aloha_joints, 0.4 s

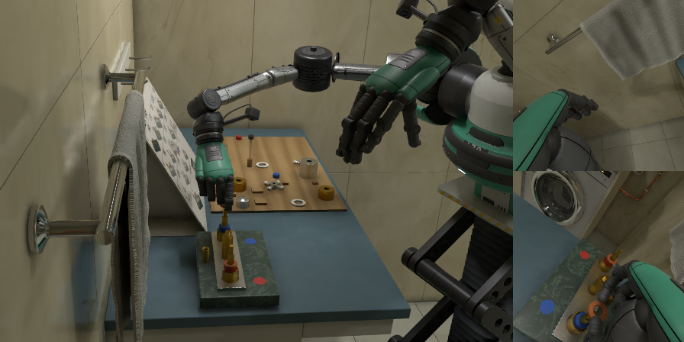R joints 100 44 -100 64 130 -68 -63, 595 -214 115, -11 3 -99, 26 97 0, 11, tips 18 28 107, 18 64 109, 6 45 63, -10 43 56, -22 42 51. L joints 99 40 -46 93 62 -108 37, 560 206 402, 0 0 -100, -100 0 0, 96, tips 15 12 123, 21 -106 124, 4 -106 125, -13 -107 122, -28 -104 102. Torso joints 213. Base. Camera 1053 780 669, -43 -81 -39, -89 45 5
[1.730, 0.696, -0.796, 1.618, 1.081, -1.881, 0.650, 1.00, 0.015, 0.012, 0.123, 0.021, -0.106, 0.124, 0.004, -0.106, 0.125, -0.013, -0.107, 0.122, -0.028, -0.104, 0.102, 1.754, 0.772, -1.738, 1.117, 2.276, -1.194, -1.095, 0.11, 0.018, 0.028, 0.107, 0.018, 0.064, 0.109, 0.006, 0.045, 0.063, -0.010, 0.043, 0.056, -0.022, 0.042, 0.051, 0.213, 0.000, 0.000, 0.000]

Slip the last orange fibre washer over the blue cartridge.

[1.732, 0.695, -0.795, 1.617, 1.081, -1.882, 0.649, 1.00, 0.015, 0.012, 0.123, 0.021, -0.106, 0.124, 0.004, -0.106, 0.125, -0.013, -0.107, 0.122, -0.028, -0.104, 0.102, 1.735, 0.759, -1.771, 1.097, 2.300, -1.161, -1.132, 0.00, 0.017, 0.030, 0.105, 0.019, 0.058, 0.106, 0.006, 0.045, 0.063, -0.010, 0.042, 0.056, -0.021, 0.041, 0.051, 0.212, 0.000, 0.000, 0.000]
